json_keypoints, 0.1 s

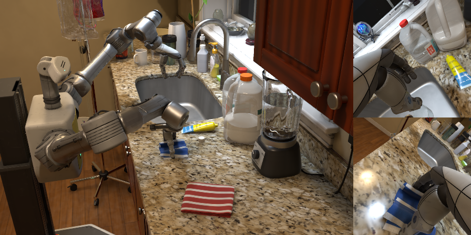R 484 -176 931, 1 4 -100, 7 100 4, 78, tips 10 -1 135, 24 93 137, 6 96 135, -11 107 131. L 563 101 1133, 2 0 -100, -100 6 -2, 40, tips 14 -23 134, 25 -79 135, 6 -79 135, -11 -79 131. Camera 236 -1498 1730, 19 88 -44, 97 -22 -3
{"right": {"points": [482.9, -180.6, 1051.0, 480.3, -225.1, 929.2, 487.1, -127.0, 933.0], "thumb": [10.2, -0.5, 134.6], "index": [24.0, 92.5, 136.7], "middle": [6.5, 95.7, 135.0], "ring": [-10.9, 106.6, 130.9]}, "left": {"points": [560.5, 101.4, 1252.9, 532.4, 102.8, 1132.4, 592.8, 99.3, 1133.4], "thumb": [14.0, -22.5, 134.0], "index": [25.1, -79.2, 134.9], "middle": [6.2, -79.2, 135.0], "ring": [-11.2, -79.2, 131.3]}}

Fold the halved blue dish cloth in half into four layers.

{"right": {"points": [482.8, -183.5, 1049.2, 481.1, -210.6, 927.9, 485.6, -146.2, 930.7], "thumb": [9.2, 20.5, 137.6], "index": [23.5, 78.1, 135.3], "middle": [6.5, 82.7, 134.0], "ring": [-10.9, 96.6, 130.9]}, "left": {"points": [560.9, 101.4, 1252.6, 532.7, 103.0, 1132.1, 593.3, 99.5, 1133.1], "thumb": [14.1, -22.0, 133.5], "index": [24.4, -80.0, 135.1], "middle": [6.9, -79.0, 134.6], "ring": [-11.1, -78.6, 131.8]}}
